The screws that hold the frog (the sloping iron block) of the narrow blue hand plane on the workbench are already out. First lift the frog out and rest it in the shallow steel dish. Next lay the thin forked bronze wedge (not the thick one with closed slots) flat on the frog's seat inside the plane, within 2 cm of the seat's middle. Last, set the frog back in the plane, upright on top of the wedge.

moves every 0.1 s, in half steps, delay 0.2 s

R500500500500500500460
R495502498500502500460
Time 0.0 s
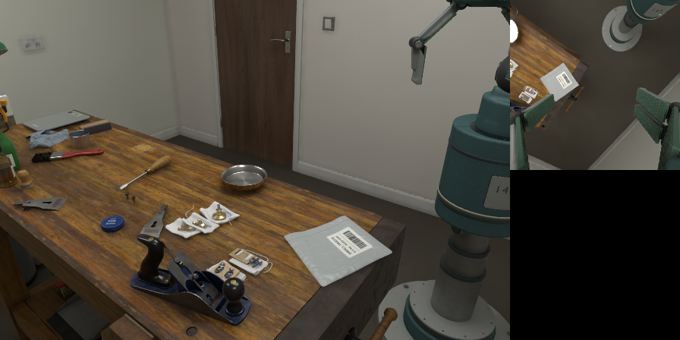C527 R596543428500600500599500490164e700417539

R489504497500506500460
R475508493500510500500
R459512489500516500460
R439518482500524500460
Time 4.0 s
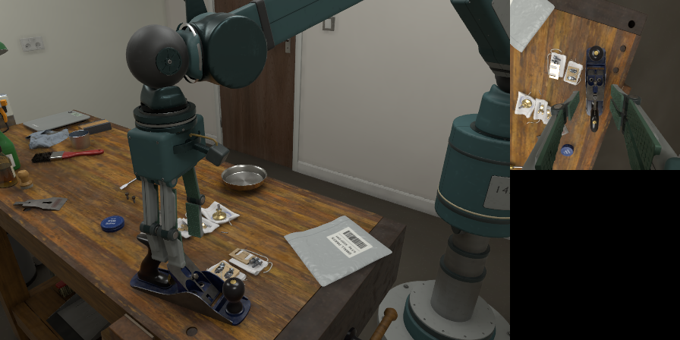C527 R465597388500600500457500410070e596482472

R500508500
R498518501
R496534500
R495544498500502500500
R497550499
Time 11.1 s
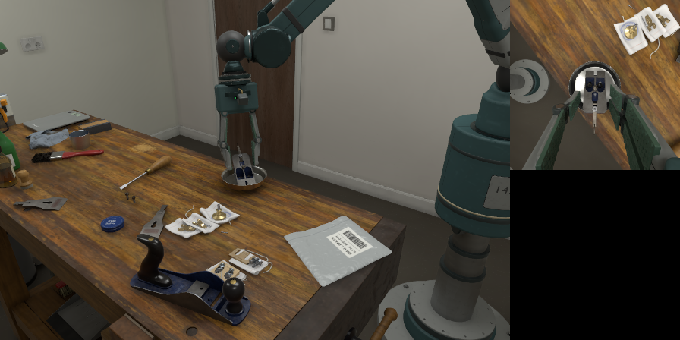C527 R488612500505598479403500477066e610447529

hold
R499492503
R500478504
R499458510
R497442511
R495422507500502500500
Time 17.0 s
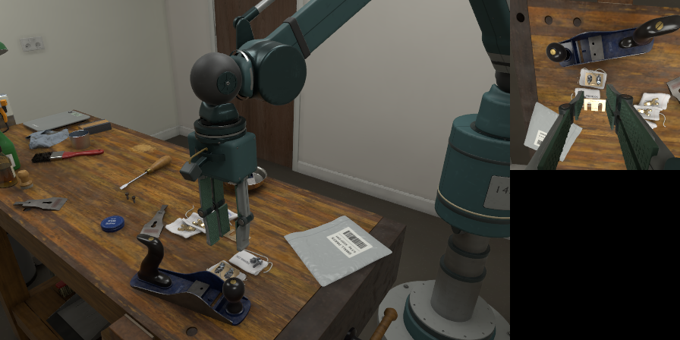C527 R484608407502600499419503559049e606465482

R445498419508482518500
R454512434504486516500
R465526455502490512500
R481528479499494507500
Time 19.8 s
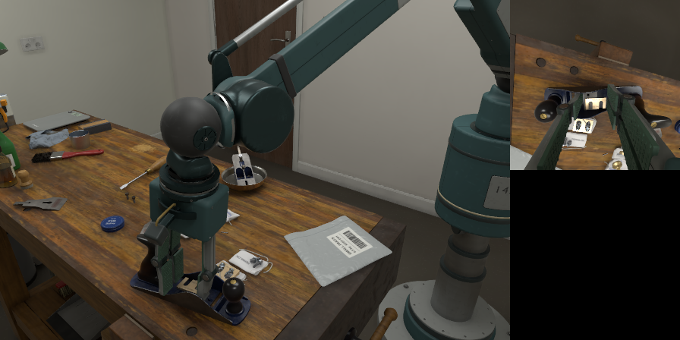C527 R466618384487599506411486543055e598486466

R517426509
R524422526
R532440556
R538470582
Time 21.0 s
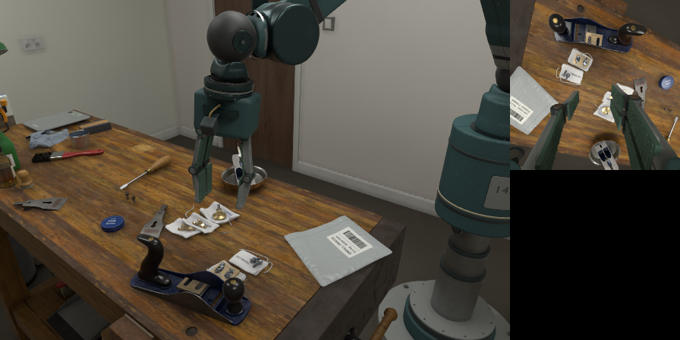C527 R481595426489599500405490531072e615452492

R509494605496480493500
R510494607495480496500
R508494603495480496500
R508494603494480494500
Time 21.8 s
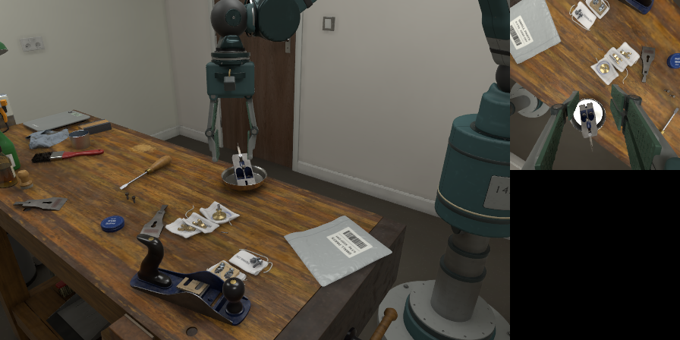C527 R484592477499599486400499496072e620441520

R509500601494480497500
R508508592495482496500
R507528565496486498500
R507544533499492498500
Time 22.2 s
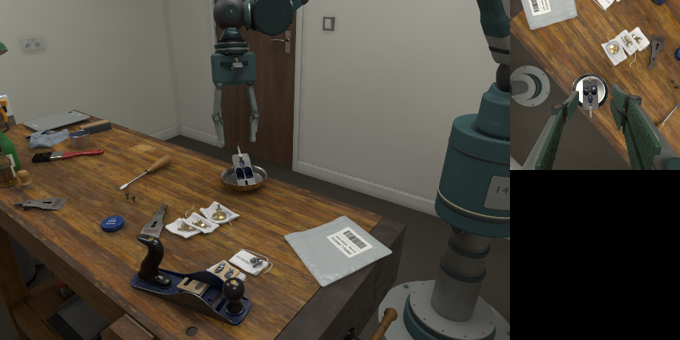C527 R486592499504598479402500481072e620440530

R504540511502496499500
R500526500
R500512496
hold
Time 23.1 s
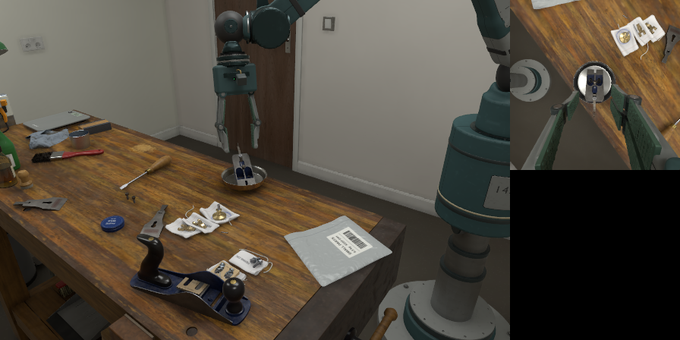C527 R487600503505598478403500477072e616443531

R501514497
R501526493
R502536492
R502540492
R502536492
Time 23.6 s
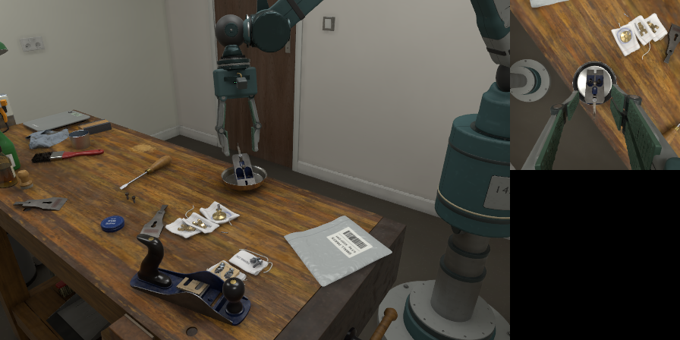C527 R487605502505598478403500477072e614445531

R502526495
R501516497
R499508498
hold
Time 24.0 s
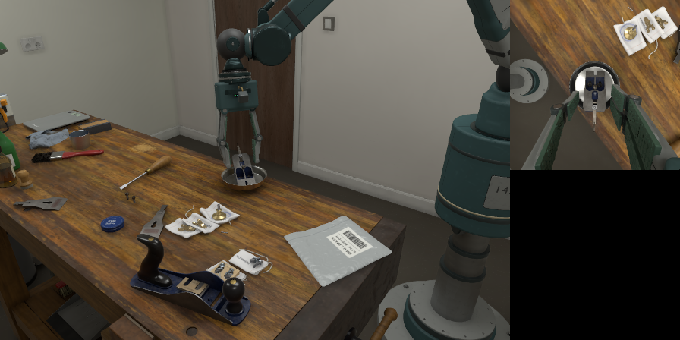C527 R488612501505598478403500477072e610447530

R500500500500502500460
R502500499500502500460
R500500500500500500460
hold
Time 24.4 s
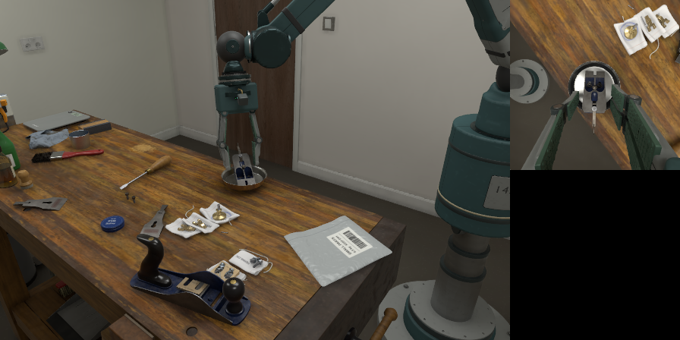C527 R488612500505598478403500478072e610447530

hold
R500500500500500500460
R500500500500500500490
R500500500500500500490
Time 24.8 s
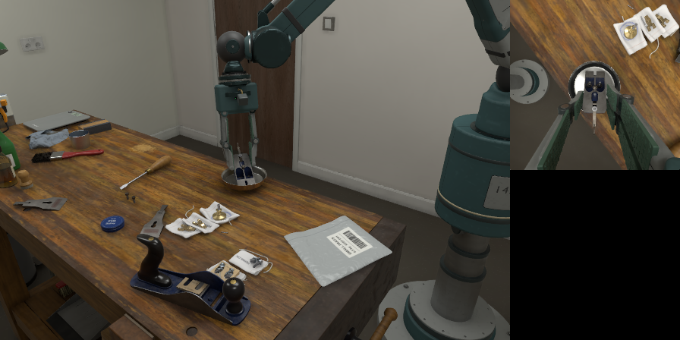C527 R488612500505598478403500477049e610447530

R500500500500500500490
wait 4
R500490500
R500480500
R503460501
R501442497
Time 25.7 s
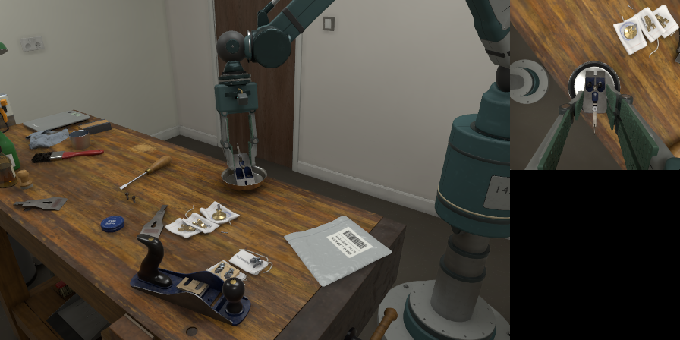C527 R488611500505598479403500477049e611446530

R498426480
R492428458
R490452430
R489480407
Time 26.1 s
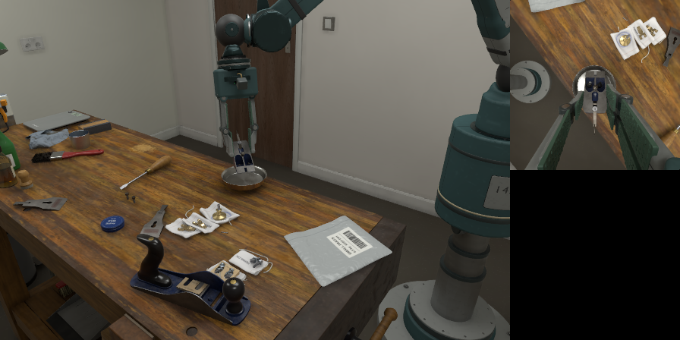C527 R487600499505598479403500477049e616443529

R486494398
R486496398
R486498398
R486498398
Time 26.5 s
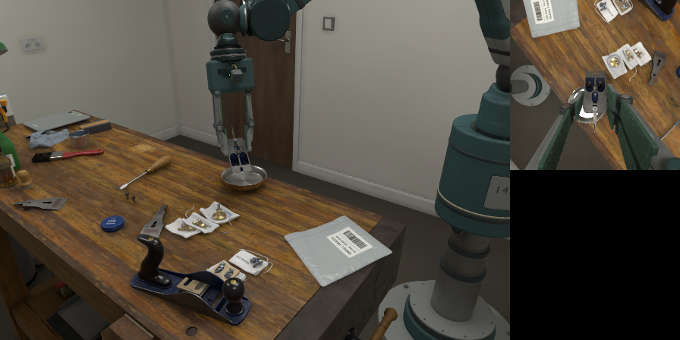C527 R485593480505598480403501477049e617443522

R486498398
R486498398
R484498399
R486498398
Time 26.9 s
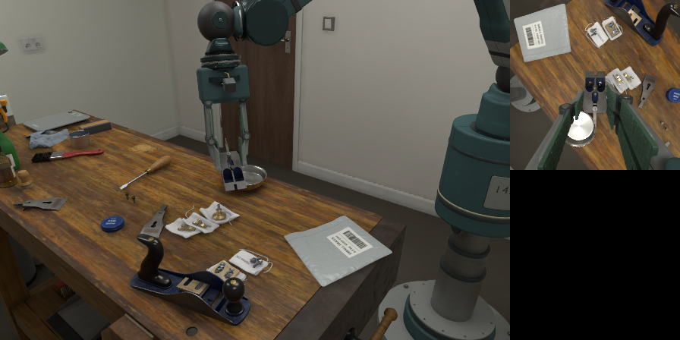C527 R482593457506598480403501477049e614447513

R486498398
R484498399
R484498399
R484498399497498502500
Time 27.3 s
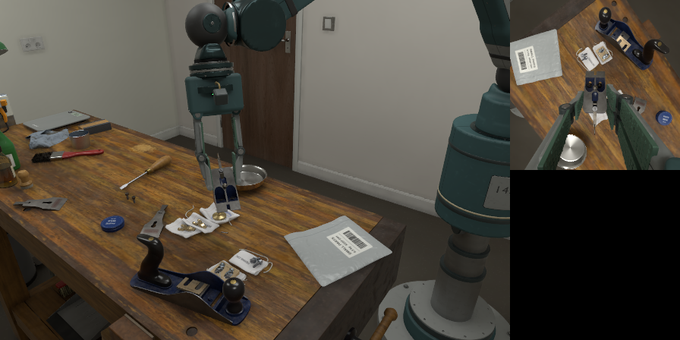C527 R479592434506598480403501477049e610453503

R483500409498488505500
R482500423500478509500
R481500442499472510500
R482498455500468512500
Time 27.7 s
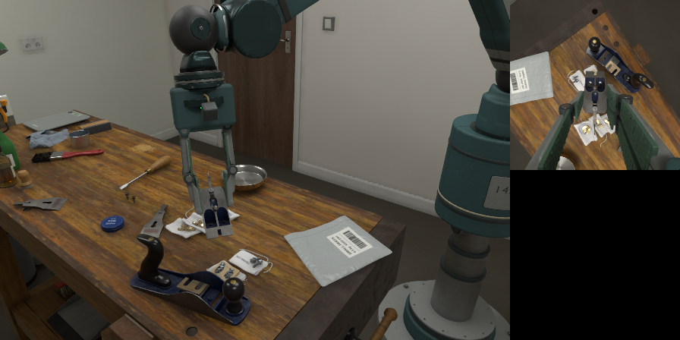C527 R476592410505598481404499471049e605462490

R483500466501466511500
R484500472503466510500
R483500478503466510500
R485500478503466510500
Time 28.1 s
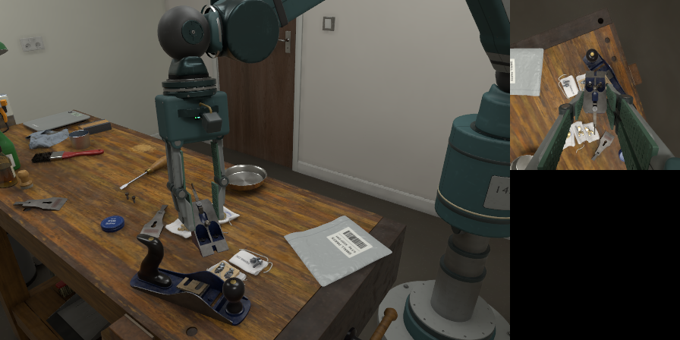C527 R472592400503599484415494448049e603467485

R487500477503466510500
R486500476505466509500
R484506477507466508500
R485512478505468509500
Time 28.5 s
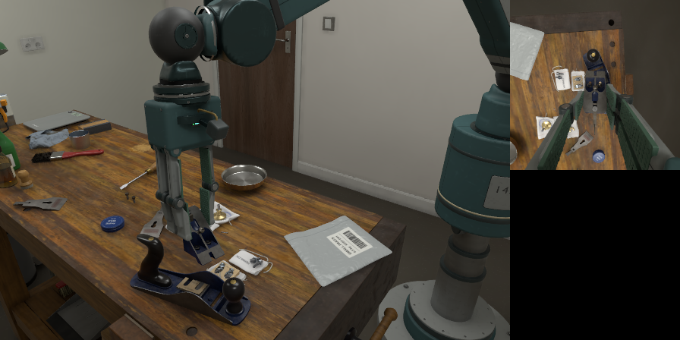C527 R469592395500599488433491427049e601471481

R487524482504470507500
R492532486503476505500
R495532491502488503500
R499520498501496502500
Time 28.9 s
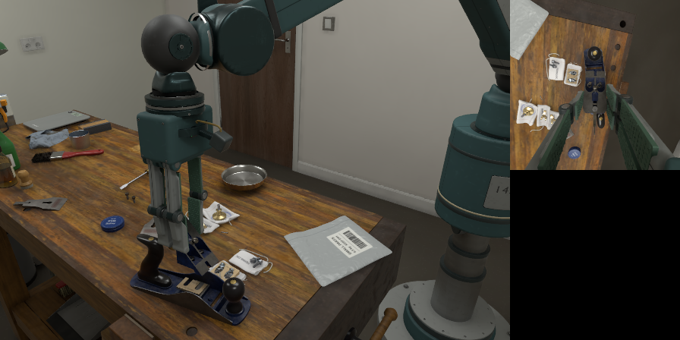C527 R466597390497600492453491412049e599476477

R499510498
hold
hold
hold
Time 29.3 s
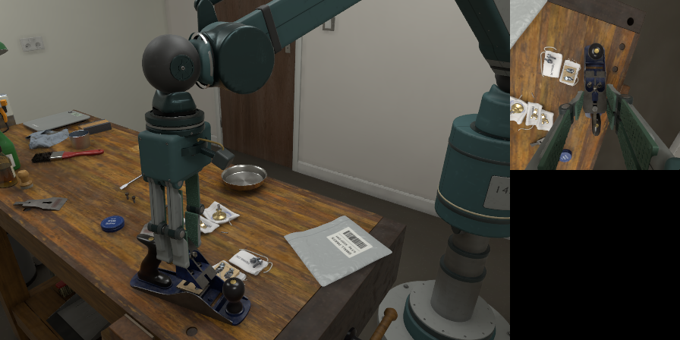C527 R465601389496600492457491410049e598477476

R501506502
R501516502
R500530500
R500536500
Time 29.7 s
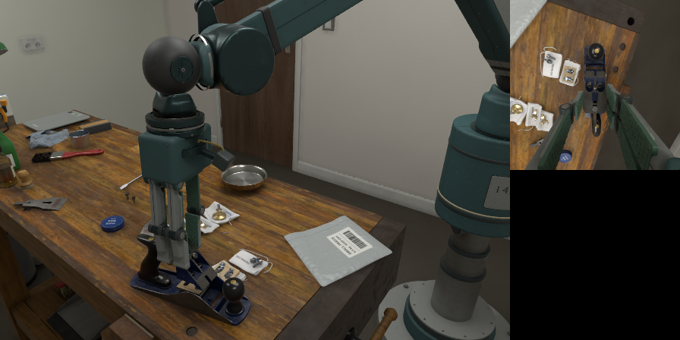C527 R465603389496600492457491410049e598478476

R500532500
R501520502
R500512500
R500510500
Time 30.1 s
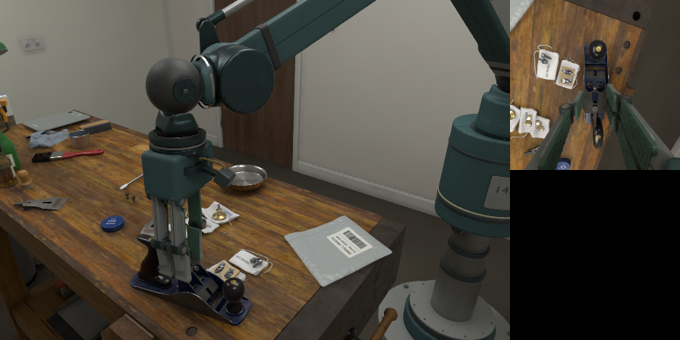C527 R465610389496600492456491410049e596480475

hold
hold
R501498502
hold
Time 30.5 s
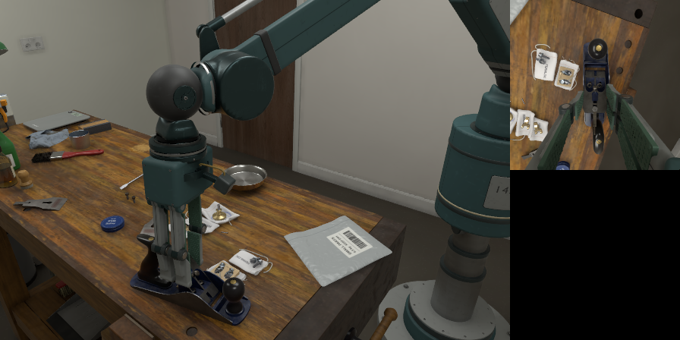C527 R465611389496600492456491410049e596481474

R501500502500500500515
hold
hold
hold
hold
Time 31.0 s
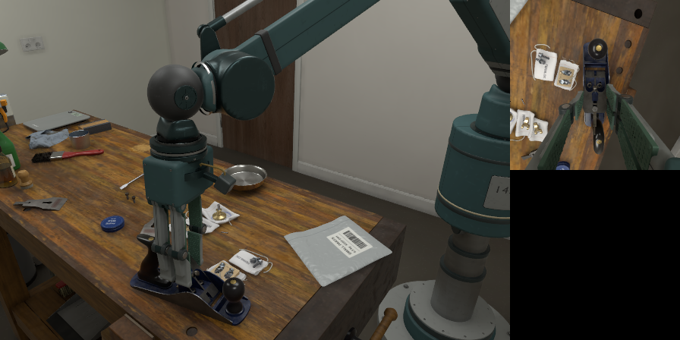C527 R465612389496600492456491411049e596481474

hold
R500498500
R500490500
R501480502
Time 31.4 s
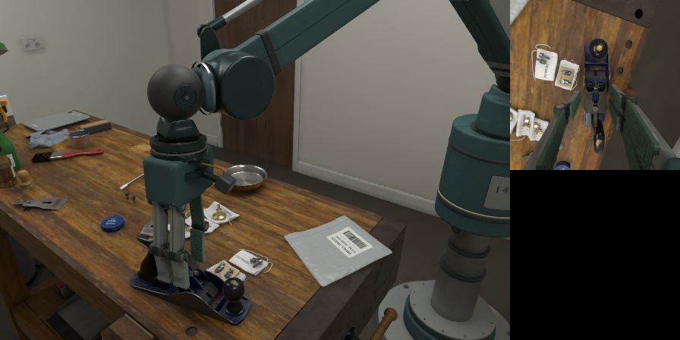C527 R465611389496600492456491410064e596481475

R502460503
R502438503500500500540
R503418505500500500540
R504410507500500500540
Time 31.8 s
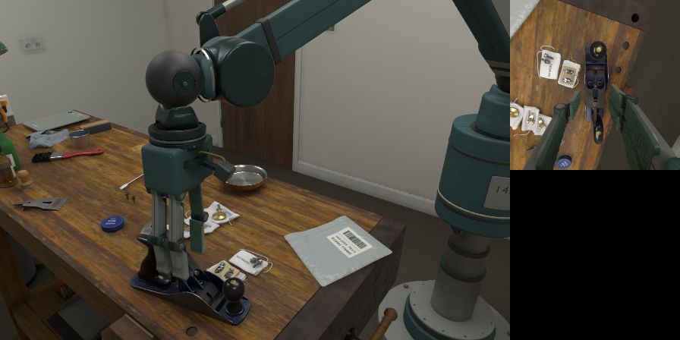C527 R466605390496600492456491410064e597478475

R502416508500500500540
R501430506500500500540
R502454503500500500531
R504472502
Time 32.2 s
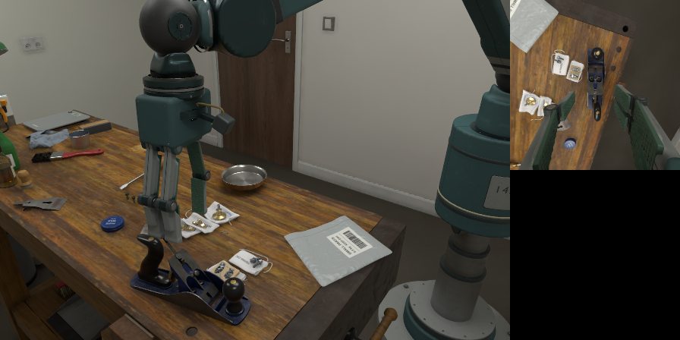C527 R466586391497600493456492410099e601472478

R500488500
hold
hold
R501500502
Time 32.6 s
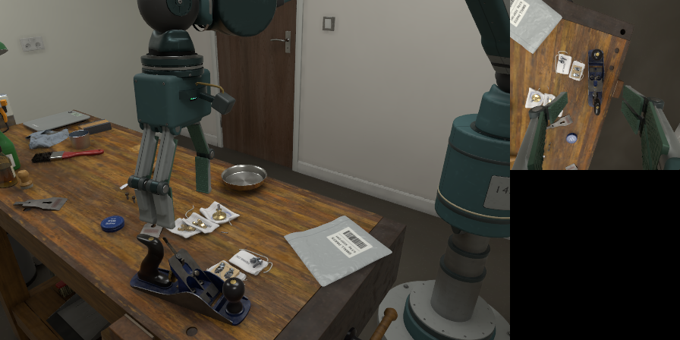C527 R466580392497600493456492410120e603469480

hold
R500500500
hold
hold
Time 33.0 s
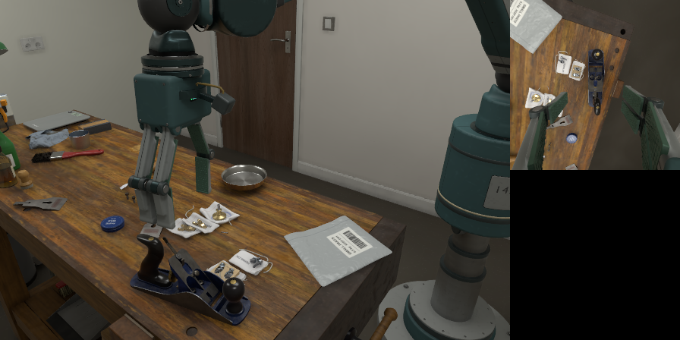C527 R467580392497600492456492410120e603469480

hold
hold
hold
hold
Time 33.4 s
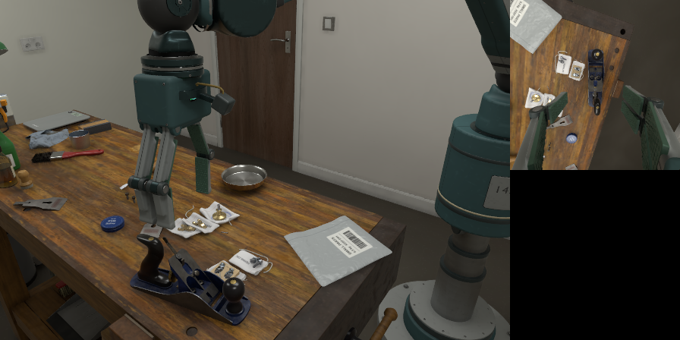C527 R467580392497600492456492410120e603469480

hold
hold
hold
hold
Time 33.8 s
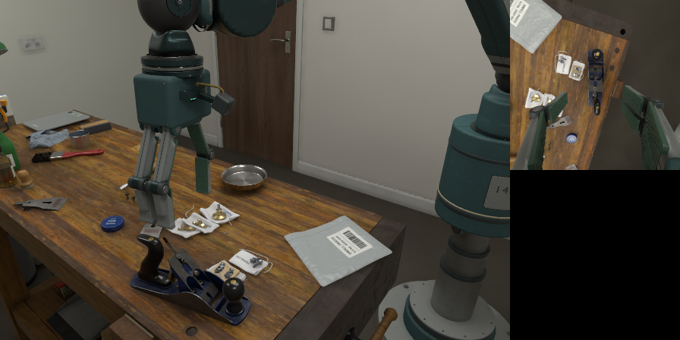C527 R467580392497600492456492410120e603469480

done
